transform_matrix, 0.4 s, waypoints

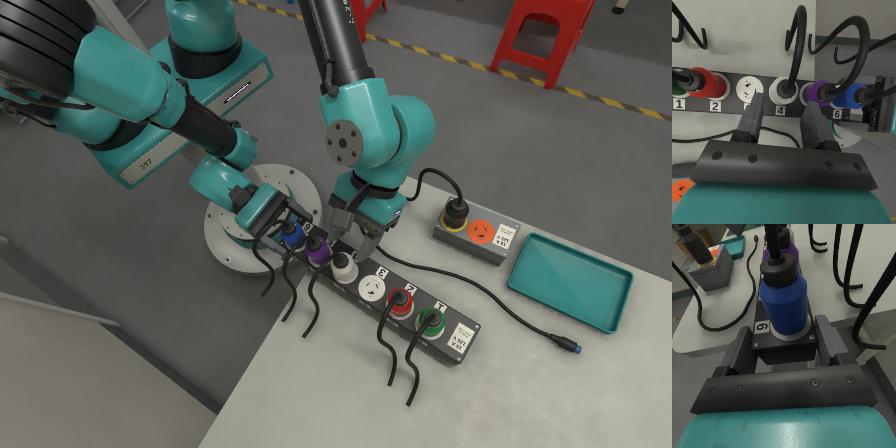R 583 -36 46, 95 19 -25, 20 -98 0, 70. L 706 12 134, 7 -61 -79, -99 -13 0, 47. Camera 904 -97 671, -40 19 -90, 68 72 -15
right matrix: 0.241 0.196 0.951 0.583 0.048 -0.981 0.190 -0.036 0.969 0.000 -0.245 0.046; gripper: 0.070
left matrix: 0.101 -0.992 0.074 0.706 -0.783 -0.125 -0.610 0.012 0.614 0.003 -0.789 0.134; gripper: 0.047

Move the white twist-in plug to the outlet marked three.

right matrix: 0.240 0.196 0.951 0.582 0.050 -0.981 0.189 -0.036 0.969 0.002 -0.246 0.047; gripper: 0.056
left matrix: 0.101 -0.992 0.074 0.710 -0.783 -0.125 -0.609 -0.027 0.614 0.003 -0.789 0.102
